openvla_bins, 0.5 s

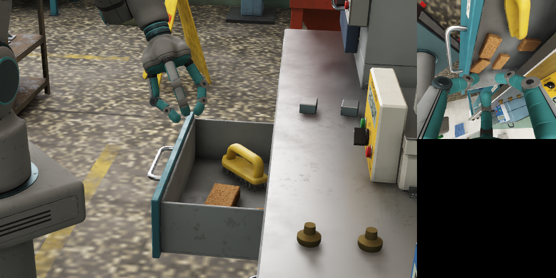R -53 -65 1574, 33 93 -13, 81 -36 -46, 39, tips 0 -27 179, 26 16 179, -26 15 179. Camera 1444, 1 -91 -41

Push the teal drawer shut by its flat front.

96 108 214 135 102 93 11 128 136 128 120 124 128 136 124 128
